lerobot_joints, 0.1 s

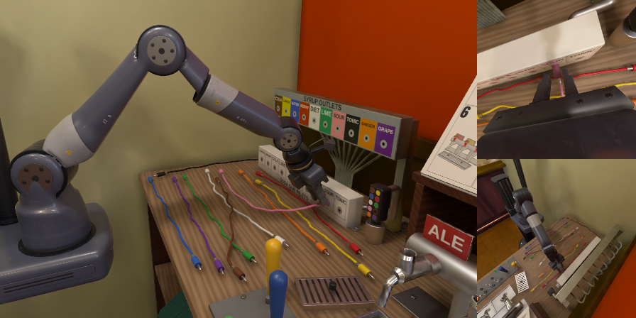R joints 14 52 67 14 31 -23, 706 -136 938, 52 0 -86, -1 -100 0, 26. Torso joints 518. Base. Camera 164 -813 1335, 38 86 -32, 91 -41 0
{"j1.pos": 14.3, "j2.pos": 51.9, "j3.pos": 67.3, "j4.pos": 13.8, "j5.pos": 31.1, "j6.pos": -23.4, "grip.pos": 24, "t1.pos": 517.7, "forward.pos": 0.0, "left.pos": 0.0, "turn_left.pos": 0.0}

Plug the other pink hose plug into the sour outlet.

{"j1.pos": 13.2, "j2.pos": 47.0, "j3.pos": 72.2, "j4.pos": 16.3, "j5.pos": 31.2, "j6.pos": -27.1, "grip.pos": 24, "t1.pos": 517.8, "forward.pos": -0.1, "left.pos": 0.0, "turn_left.pos": 0.0}
